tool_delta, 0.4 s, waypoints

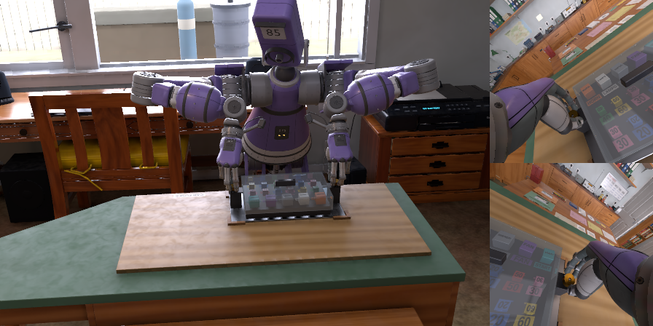R -49 693 1383, 0 100 1, -21 0 -98, 17, tips 6 30 123, 26 62 125, 6 62 125, -10 43 55. L 251 693 1404, 0 100 0, -7 0 100, 16, tips 24 -32 124, 25 -63 125, 5 -63 125, -10 -43 55. Base. Camera 1633, -1 41 91, 100 2 0

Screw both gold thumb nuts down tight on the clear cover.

R501499498500501441515t508492500i500506500m500508500r500498507 L493512453500500500522t494513501i500487500m501488500r500502505 B500500500
